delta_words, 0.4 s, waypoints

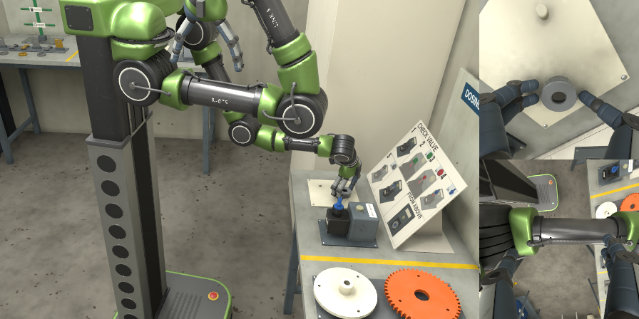R -63 312 904, 0 100 0, 98 0 -20, 126, tips 0 -74 146, 12 74 147, -12 74 147. L 421 938 1275, 0 100 0, 74 0 67, 56, tips 0 37 135, 12 -36 136, -12 -36 136. Base. Camera 1802, 2 53 85, 100 -3 0

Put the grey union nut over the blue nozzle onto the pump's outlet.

R right 0t500500500 L right 0 close 20t500489494i500511494m500511494 B500500500
